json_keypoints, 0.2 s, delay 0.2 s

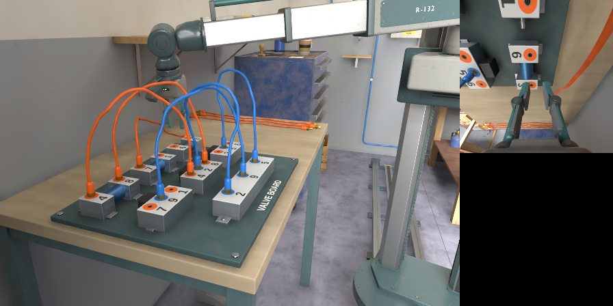R 515 -636 105, -23 -8 -97, 30 -95 0, 24. Base. Camera 1192 42 355, -76 -55 -34, -59 81 0
{"arm": {"points": [542.5, -627.3, 221.7, 508.8, -615.3, 105.1, 522.2, -657.4, 105.2]}, "base": [0.0, 0.0, 0.000]}

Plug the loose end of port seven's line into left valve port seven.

{"arm": {"points": [520.1, -690.4, 181.8, 454.1, -695.4, 79.3, 471.6, -736.0, 79.6]}}
